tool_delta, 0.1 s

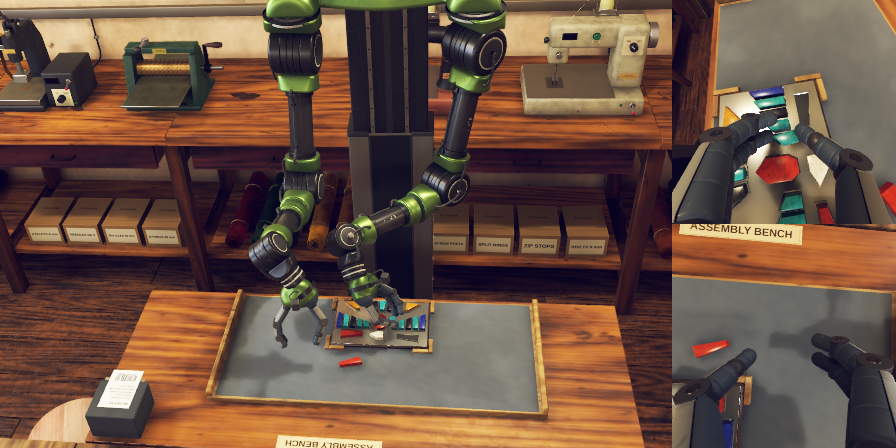R -186 1399 1370, -6 91 -42, -100 -7 -2, 60, tips 0 -39 145, 12 38 147, -12 38 147. L 49 1425 1461, 63 76 -12, -33 13 -93, 20, tips 0 20 146, 12 -16 146, -12 -18 147. Base. Camera 2356, -4 61 79, 100 7 0

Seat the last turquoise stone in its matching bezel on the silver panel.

R500500500500500500501t500500500i500500500m500500500 L499497503497510513485t500497499i500500500m500504499 B500500500
